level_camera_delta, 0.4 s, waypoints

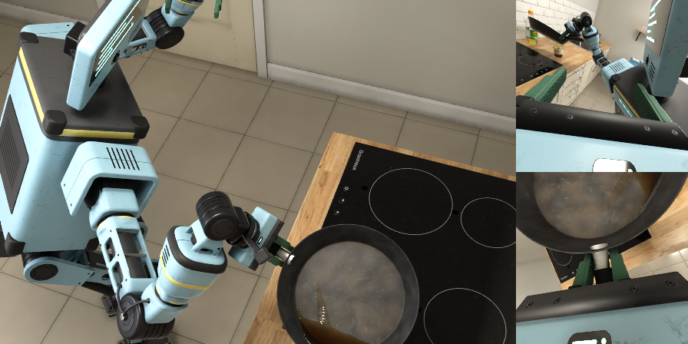R -8 1213 742, 60 80 5, -55 46 -70, 25. L -222 1072 1376, -7 7 -99, -99 -12 6, 110. Camera 1438, -4 78 62, 100 5 0

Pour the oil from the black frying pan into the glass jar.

R500495500498500497476 L499500501
